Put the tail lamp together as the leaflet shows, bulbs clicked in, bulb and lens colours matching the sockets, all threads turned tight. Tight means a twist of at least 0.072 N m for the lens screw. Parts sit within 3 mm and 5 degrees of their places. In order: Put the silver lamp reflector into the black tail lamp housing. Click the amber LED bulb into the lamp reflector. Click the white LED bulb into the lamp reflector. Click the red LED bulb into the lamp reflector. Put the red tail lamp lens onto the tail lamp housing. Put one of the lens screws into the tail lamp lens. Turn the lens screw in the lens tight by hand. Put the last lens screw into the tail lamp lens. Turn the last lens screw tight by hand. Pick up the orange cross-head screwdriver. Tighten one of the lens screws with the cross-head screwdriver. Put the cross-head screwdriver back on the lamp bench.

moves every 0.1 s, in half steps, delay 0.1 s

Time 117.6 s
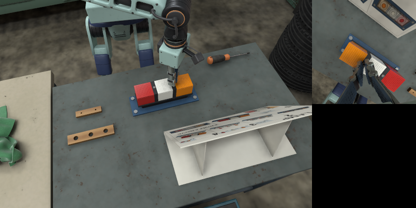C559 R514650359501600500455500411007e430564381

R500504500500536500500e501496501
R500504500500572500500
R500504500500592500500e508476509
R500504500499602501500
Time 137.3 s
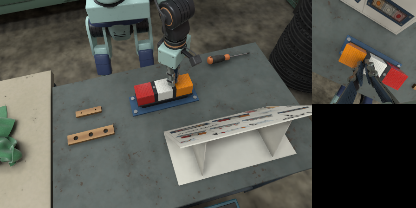C559 R514651359501600500447501415008e471526412

R500500500500500500508
hold
hold
R500502500500482500500
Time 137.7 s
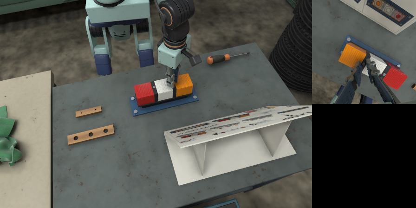C559 R514651359501600500447500415016e471526412

R500502500500448500500
R500502500500420500500
R500502500500402500500
R500502500500394500500e471508481
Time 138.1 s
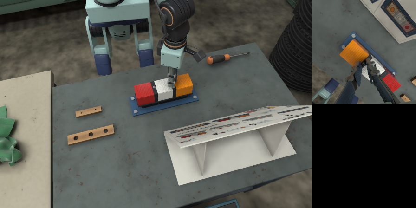C559 R514651359501600500479500402016e469526411

R500502500500392500500
R497502500500394500500
R499502501500392500500e471512478
R500502500500392500500
